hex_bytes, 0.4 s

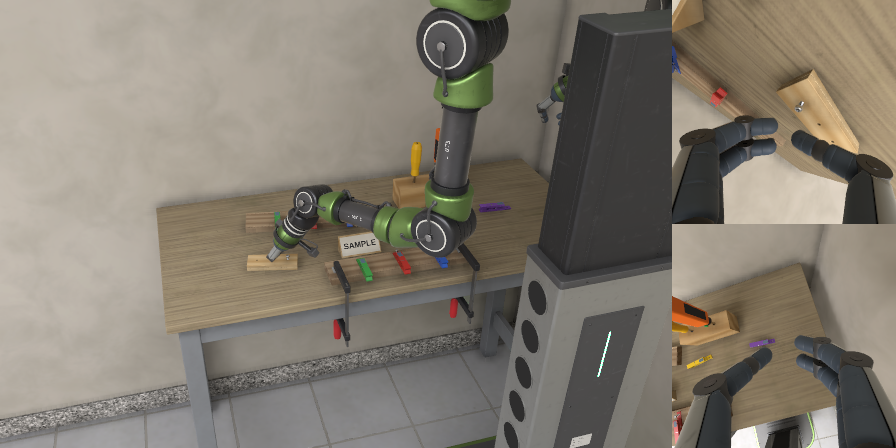R 571 731 1676, -8 87 49, 100 6 6, 25, tips 0 -22 145, 12 20 146, -12 21 146. L -138 981 1454, -16 73 67, -67 42 -62, 13, tips 0 16 130, 12 -14 131, -12 -14 131. Base. Camera 1038, 0 53 85, 100 1 0

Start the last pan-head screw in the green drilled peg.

800800800800800800CD58008008008008008008008008007E17F57DE636AEF88BE4E800800800800800800800800800800800800
